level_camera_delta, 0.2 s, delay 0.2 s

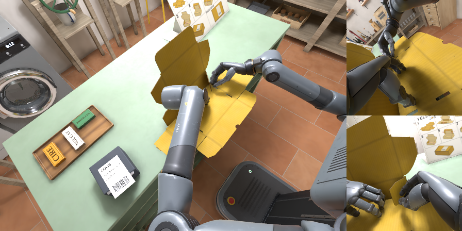R 133 604 490, -68 58 -46, -55 1 83, 5, tips 17 36 124, 24 57 124, 6 57 124, -14 58 121. L 51 628 376, 0 100 1, -65 1 -76, 79, tips 17 1 123, 28 -95 125, 6 -94 124, -17 -95 121. Base. Camera 646, -7 87 48, 100 8 0

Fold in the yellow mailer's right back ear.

R478501480500506500499t500500500i500500500m500500500r500500500 L500512499498500500504t501499500i500500500m500491501r500499500 B500500500
